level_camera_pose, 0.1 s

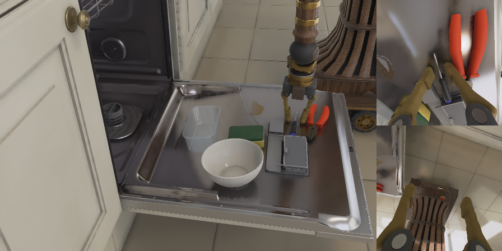R 209 360 1450, 0 100 0, 20 0 98, 100. L 280 671 970, 0 100 1, 95 0 -31, 24. Camera 687, -3 58 82, 100 5 0
R552590613500600500520500598100 L570668492500600501595500469024

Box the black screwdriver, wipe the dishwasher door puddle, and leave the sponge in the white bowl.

L569668493499600500595501469024
